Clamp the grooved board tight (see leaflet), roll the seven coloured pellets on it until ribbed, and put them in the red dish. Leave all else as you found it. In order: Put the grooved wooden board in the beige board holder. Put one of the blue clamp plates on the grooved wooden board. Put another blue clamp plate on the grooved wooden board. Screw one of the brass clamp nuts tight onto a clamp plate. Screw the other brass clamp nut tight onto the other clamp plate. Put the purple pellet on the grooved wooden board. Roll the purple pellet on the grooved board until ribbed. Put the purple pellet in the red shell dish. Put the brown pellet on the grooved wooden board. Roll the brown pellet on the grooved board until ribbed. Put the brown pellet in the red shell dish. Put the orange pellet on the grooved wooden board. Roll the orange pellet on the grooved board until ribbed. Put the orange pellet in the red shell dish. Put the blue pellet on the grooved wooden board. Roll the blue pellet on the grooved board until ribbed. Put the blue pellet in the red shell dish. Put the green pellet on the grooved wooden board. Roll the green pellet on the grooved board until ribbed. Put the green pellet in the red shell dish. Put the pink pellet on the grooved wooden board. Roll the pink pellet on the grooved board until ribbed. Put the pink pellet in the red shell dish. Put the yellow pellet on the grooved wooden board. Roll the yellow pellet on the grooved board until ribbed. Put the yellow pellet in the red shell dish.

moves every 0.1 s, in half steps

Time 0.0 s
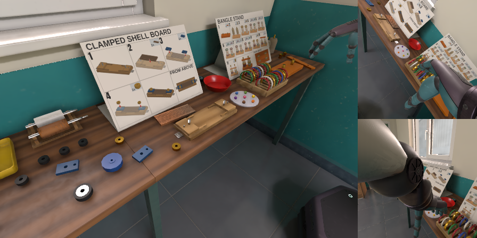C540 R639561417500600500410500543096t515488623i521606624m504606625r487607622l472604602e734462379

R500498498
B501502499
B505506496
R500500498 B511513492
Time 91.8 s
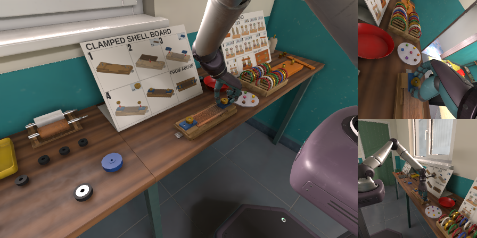C540 R545599401500600500594500533037t515521624i524573625m506573625r490541566l479539560e525486326

R502498499502348500500
R503498497500348500500
R501498496500348500500
R501498496502348500500e518484529
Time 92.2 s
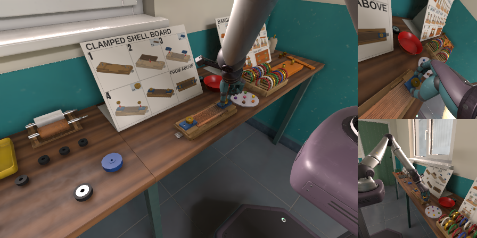C540 R545599401500600499536500593037t515521624i524573625m506573625r490541566l479539560e530478321

R501500496502350500500
R501500494500350502500e515510584
R504500493500350502500
R505498495500348502500
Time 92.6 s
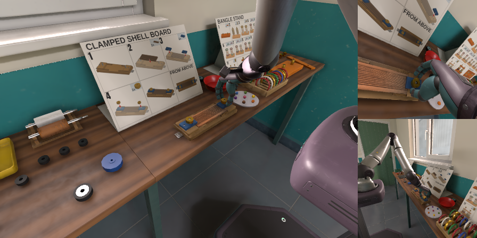C540 R545599401501600500454500589037t515521624i524573625m506573625r490541566l479539560e532478332

R505498495499348504500e529532620
R505498497498348501500
R507498497498350501500
R506498499498350501500e514554581
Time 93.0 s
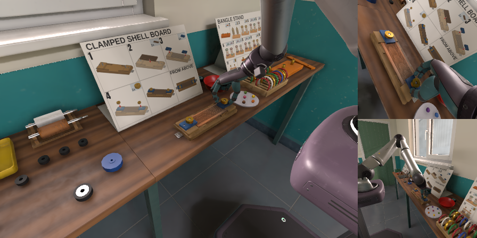C540 R545599401501600501403501522037t515521624i524573625m506573625r490541566l479539560e536483350

R508498500498350501500
R506500499498348501500
R506500499498348500500
R504500501498350500500
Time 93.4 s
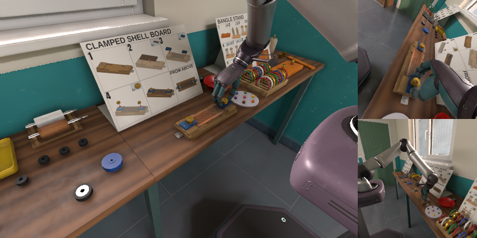C540 R545599401500600501419501441037t515521624i524573625m506573625r490541566l479539560e537492359

R502498500498350500500
R502498500498350500500
R500498500499350498500
R500498500500350498500
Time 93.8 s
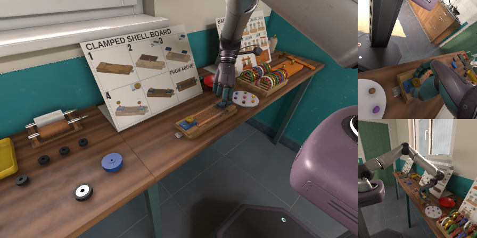C540 R546599401499600501492501400037t515521624i524573625m506573625r490541566l479539560e532498358

R500500500500348498500e446516432
R500498500500356500500t500505500i500495500m500495500e446512417
R500498500499396498500t500503500i500497500m500497500
R500498500500442498500t501508499i499497500m500497500r500500499l500500499
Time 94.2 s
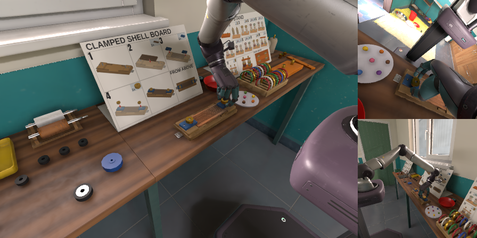C540 R545599401499600500566501425030t515524624i524569625m506570625r490541566l479539560e524500346

R502500500500480498500t500503500i500497500m500497500r500499500l501500500
Ri500496500m500496500
Rt500497501r500500501
Ri500496500m500496500
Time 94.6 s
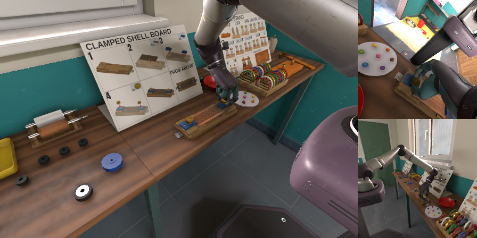C540 R545599401500600500572500431025t515526624i524566625m506566625r490540566l479539560e523500344

Ri500496500m500496500
Rt500504499i500499500m500499500
R502498500t501517496i499494498m500495498r500500498l500501498
Rt502528491i498489496m500490495r500500497l500500497
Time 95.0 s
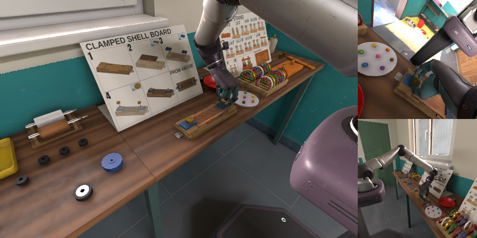C540 R545599401500600500572500431020t515529624i524564625m506564625r490540565l479539559e523500344

Rt503530489i498486495m499487494
Rr500500497l501500497
Rt504529489i497484495m499485494r500500497
Rt504527489m500486494l501501498
